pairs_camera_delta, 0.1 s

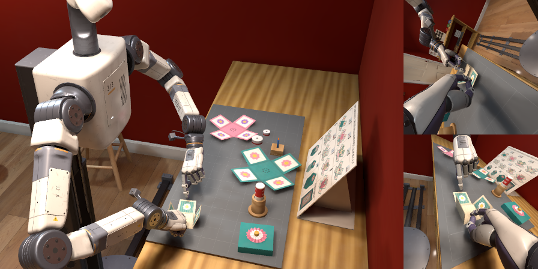R -105 322 1513, -12 71 69, 82 -33 48, 0, tips 33 78 95, 29 112 120, 6 40 64, -10 38 58, -22 37 54. L -13 185 1664, 36 86 36, 42 -50 76, 0, tips 33 -78 94, 29 -109 122, 5 -40 64, -10 -38 58, -22 -37 55. Base. Camera 1123, 1 -83 -55

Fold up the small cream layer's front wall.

R: position x=+0 y=+2 z=+0 rotation rx=-0.4 ry=-0.2 rz=+0.4 thumb thumb_x=+0 thumb_y=+0 thumb_z=+0 index index_x=-1 index_y=-3 index_z=+2 middle middle_x=+0 middle_y=+0 middle_z=+0 ring ring_x=+0 ring_y=+0 ring_z=+0 little little_x=+1 little_y=+0 little_z=+0 | L: position x=+3 y=+4 z=+23 rotation rx=+0.0 ry=+0.0 rz=+0.0 thumb thumb_x=+0 thumb_y=+0 thumb_z=+0 index index_x=+0 index_y=+0 index_z=+0 middle middle_x=+0 middle_y=+0 middle_z=+0 ring ring_x=+0 ring_y=+1 ring_z=+0 little little_x=+0 little_y=+0 little_z=+0 | base forward=+0 left=+0 turn_left=+0.0
